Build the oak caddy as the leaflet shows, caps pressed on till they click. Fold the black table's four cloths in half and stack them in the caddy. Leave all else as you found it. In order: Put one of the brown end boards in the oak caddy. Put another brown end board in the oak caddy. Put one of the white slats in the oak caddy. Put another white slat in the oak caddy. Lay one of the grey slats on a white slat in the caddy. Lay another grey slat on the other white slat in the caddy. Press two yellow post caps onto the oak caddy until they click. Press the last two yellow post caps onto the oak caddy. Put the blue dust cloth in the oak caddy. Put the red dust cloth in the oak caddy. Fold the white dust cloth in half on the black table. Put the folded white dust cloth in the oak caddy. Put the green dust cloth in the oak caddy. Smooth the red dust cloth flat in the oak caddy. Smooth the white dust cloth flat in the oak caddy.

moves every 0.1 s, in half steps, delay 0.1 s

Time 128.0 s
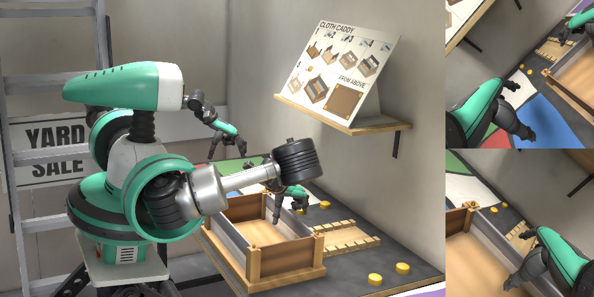C520 R553685621507599512577487562096t515488623i523601626m507606625r490540567l479539560e542605522 L506657676500600500403500477096t515512623i523396625m506394626r490460570l479461563e399623681

Lr500499496l500500497
Lr500500498l500500498
Lr500500498l500500498
Ll500500499
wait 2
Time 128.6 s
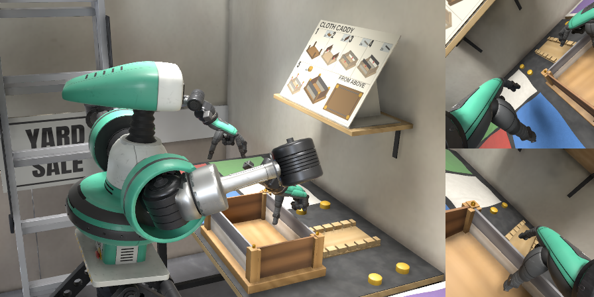C520 R553685621507599512577487562096t515488623i523601626m507606625r490540567l479539560e542605522 L506657676500600500403500477096t515512623i524396625m506394625r490460566l479461560e399623681

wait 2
R499488498t500504501i500499499m500495500 L509502500t500490502i500505501m500505500
R499474498t500510501i500493499m500489500 L519506501t500485502i500510501m500510500
R502458499t500512501i500492499m500487500 L533510502500498500500t500484501i500511500m500512500
R507448496t500513500m500487500 L544512505500496500500t500489500m500512500
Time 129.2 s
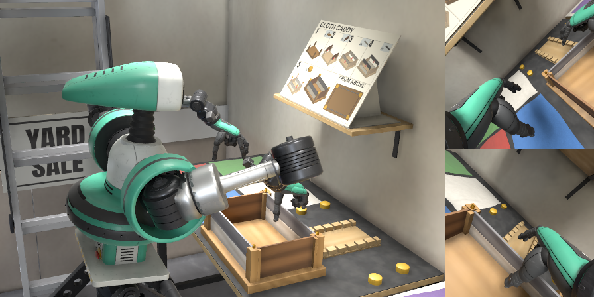C520 R553681620507599512577487562087t515494624i523595627m507599625r490540567l479539560e542603521 L509658677500600500403500477084t515501625i523404627m506401625r490460566l479461560e401623682

R522452486499504503500t500512500i501493499m500488500 L553516505500496500500t499491500i500507499m500512500
R537460472497506504500t500506500m500495500 L558518505i500504500m500510500
R548474464495508503500t500506500i500494500m500495500 L558518506502496499500i500505500m500505500
R554490458495508503500t500504500i500498500m500498500r500501499 L558516506502496499500i500505500m500503500
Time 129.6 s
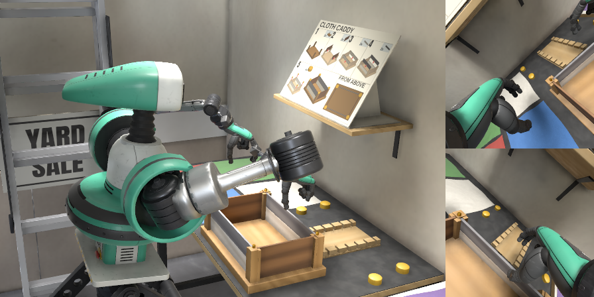C520 R559672616506599511579489560065t515507624i524587625m506587625r490540567l479539560e541598516 L520662678500600500403500475062t515490625i523412626m506415625r490460566l479461560e412625686

R556498457496508505500t500513500i499495501m500494500r500501498l500500498 L558516505500496500500
R558500456496510505500t500503500i500497500m500499500r500500499l500500499 L558518505500496500500t501496500i500501500m500503500r500499499l500500499
R558500456495510503500t500499500i500498500e497496479 L558518506502496499500t500500499i500501500m500501500r500499500l500499500
R556500457495510503500t500495500m500501500r500500501l500500501e498500480 L558518506502496499500t500497500i500503500m500502500
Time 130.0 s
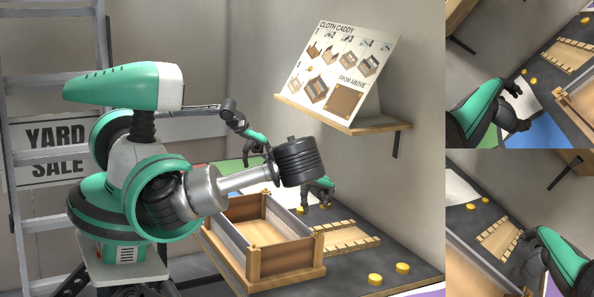C520 R571671607504600507584493554053t515515624i523583625m506583625r490540565l479539559e541599509 L533666679500600499404500471056t515488625i523416625m506417625r490460566l479461559e425628688

R554498458495508503500e500504484 L558516505t500502500i500501500m500499500
R556502457495508503500 L558516505502496499500
R557500459495508503500 L558516506502496499500l500501500
R556504457495510503500 L558518506502496499500e554502490
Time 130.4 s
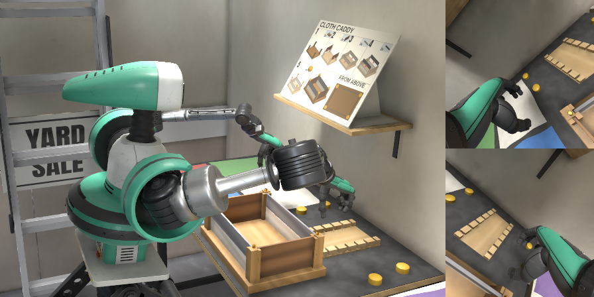C520 R584671598502600503587497549057t515511624i524583625m506583625r490540566l478539560e541599504 L546669681500600500405500469057t515489625i523417625m506417625r490459566l479460560e438630687

R556508457497508502500 L558518505
R554514456497506502500 L558516506502496499500
R554520456498506501500 L556522505500496500500
R552524457500506500500 L553526505500496500500
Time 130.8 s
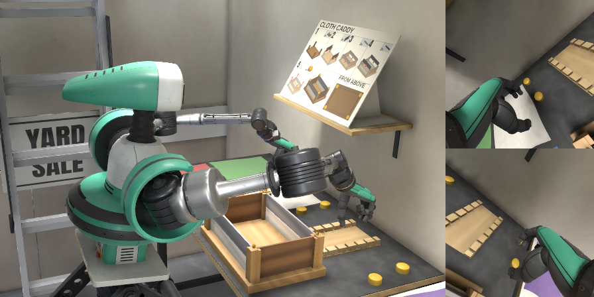C520 R596674588500600500590500544057t515511624i524583625m506583625r490540566l478539560e541602501 L559674682499600500406499466057t515489625i523417625m506417625r490459566l478461560e451631684

R550528458500506500500 L550532504502494499500
R547532460 L547538501501494497500
R541540466499502498500 L540544503501494497500
R534550470499504498500 L531550503
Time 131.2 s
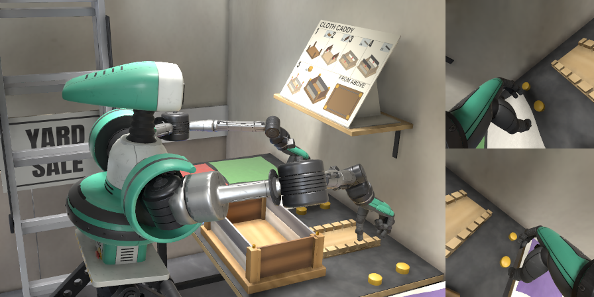C520 R607681580499600500591501541057t515511624i524583625m506583625r490540566l478539560e542607499 L570681683500600499407499463057t515489625i523417625m506417625r490459566l478461560e462634679

R523560480e508542498 L522554502502496499500
R512564489e508542502 L512556500e516514488
R504558495e507530508 L504552500e509514491
R500546500e504518511 L502538499e503514494
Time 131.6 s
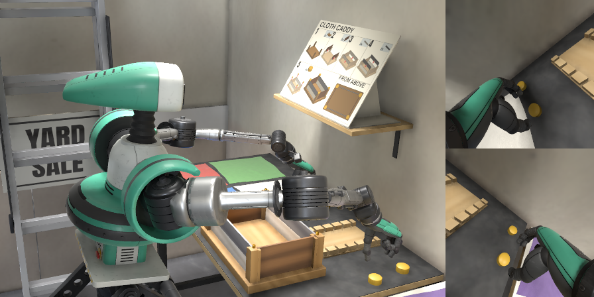C520 R612694576499600500592501539057t515511624i524583625m506583625r490540566l478539560e544615499 L575694683499600500408500460058t515489625i523417625m506417625r490459566l478461560e467638676

R497536499 L497530499
R498520501 L498518501
R500508500 L501506502
L500502500
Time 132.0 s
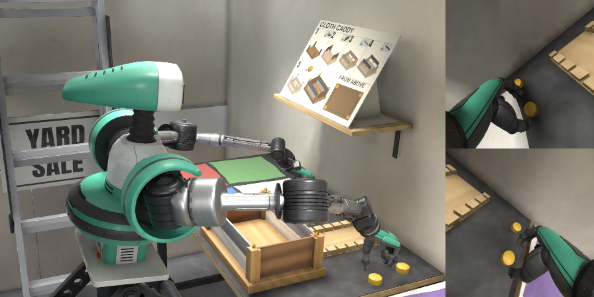C520 R611700576500600500592500540057t515511624i524583625m506583625r490540566l478539560e545618501 L575699683500600500408500460058t515489625i523417625m506417625r490459566l478461560e468641675

hold
hold
R500502500t500505500i500495500m500495500 L500500500t500495500i500505500m500505500
R500506500 L500504500t501490499m500505499r500500499l500500499
R500508500i500498500m500499500 L500508500t500499500i500501500m500502500r500501500l501500500
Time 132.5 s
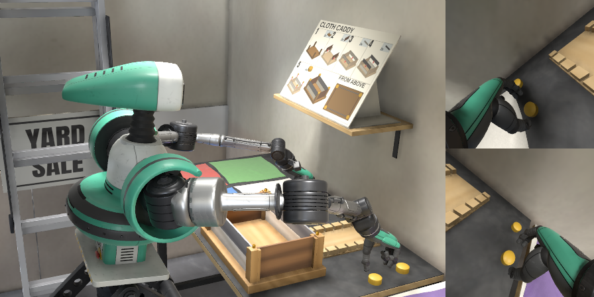C520 R611701576500600500592500540053t515513624i524580625m506581625r490540566l478539560e545619501 L575700683500600500408500460053t515487625i523419625m506419625r490459566l478461560e468641675

R500508500t501514498i500494499m500495499r500500498l501500498 L500510500t500496500i500503500m500503500
R500510500t500502500i500498500m500498500r500500499l501500500 L499510498t499502500i500501500m500501501
R500510500t500498500i500500501m500499500r500500501 L499510498m500501500
R500512500t499493501i500503501r500500501l500500501 L499510498t500501500
